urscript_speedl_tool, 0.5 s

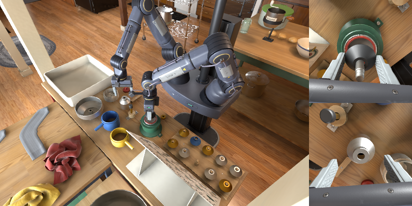R -188 779 825, 0 100 0, -100 0 0, 86. L -24 757 649, 0 100 0, 9 0 100, 56. Base. Camera 1670, 0 72 69, 100 0 0

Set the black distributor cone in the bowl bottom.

speedl(in_tool([0.000, 0.000, 0.000, 0.00, 0.00, 0.00]), a=5) # right
rq_move(56) # right
speedl(in_tool([0.000, 0.000, 0.043, 0.00, -0.01, 0.00]), a=5) # left
rq_move(97) # left
set_base([0.000, 0.000, 0.000])
